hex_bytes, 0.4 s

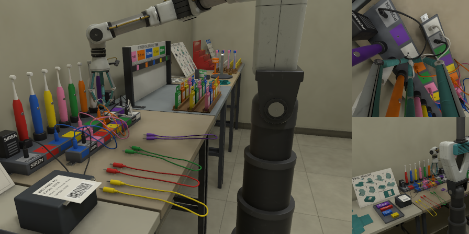R -314 309 1132, 0 100 1, 22 1 -98, 9, tips 0 -12 198, 10 6 199, -8 4 199. Base. Camera 391, 0 31 95, 100 1 0

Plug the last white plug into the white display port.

81781F83E7F07FE800FFF8007E580A8208198157D5819814800800800
